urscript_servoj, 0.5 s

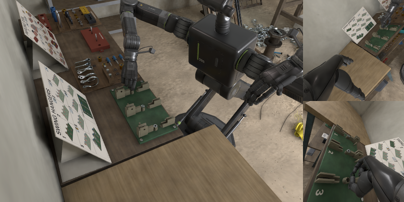R joints 125 65 -115 126 83 -42 11, 460 -178 45, 13 -1 -99, 62 78 7, 3, tips 18 33 107, 19 58 108, 7 44 67, -10 42 59, -22 40 54. L joints 127 81 -54 108 114 -108 12, 326 366 312, 0 0 -100, -87 49 0, 96, tips 15 12 123, 21 -106 124, 4 -106 125, -13 -107 122, -28 -104 102. Torso joints 172. Base. Camera 999 546 861, -48 -52 -71, -75 67 2
servoj([2.1903, 1.1310, -2.0128, 2.1969, 1.4537, -0.7381, 0.1989]) # right
rq_move(248) # right
set_thumb([0.018, 0.033, 0.107]) # right
set_index([0.019, 0.058, 0.108]) # right
set_middle([0.007, 0.044, 0.067]) # right
set_ring([-0.010, 0.042, 0.059]) # right
set_little([-0.022, 0.040, 0.054]) # right
servoj([2.2138, 1.4064, -0.9512, 1.8906, 1.9959, -1.8933, 0.2011]) # left
rq_move(0) # left
set_thumb([0.015, 0.012, 0.123]) # left
set_index([0.021, -0.106, 0.124]) # left
set_middle([0.004, -0.106, 0.125]) # left
set_ring([-0.013, -0.107, 0.122]) # left
set_little([-0.028, -0.104, 0.102]) # left
set_torso([0.172])
set_base([0.000, 0.000, 0.0000])

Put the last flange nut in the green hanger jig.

servoj([2.2119, 1.1522, -2.0346, 2.2731, 1.2181, -0.8108, 0.5265]) # right
rq_move(255) # right
set_thumb([0.018, 0.035, 0.105]) # right
set_index([0.019, 0.054, 0.106]) # right
set_ring([-0.010, 0.041, 0.060]) # right
set_little([-0.021, 0.040, 0.054]) # right
servoj([2.2169, 1.4042, -0.9493, 1.8884, 1.9961, -1.8967, 0.2023]) # left
set_torso([0.171])
set_base([0.000, 0.000, -0.0002])
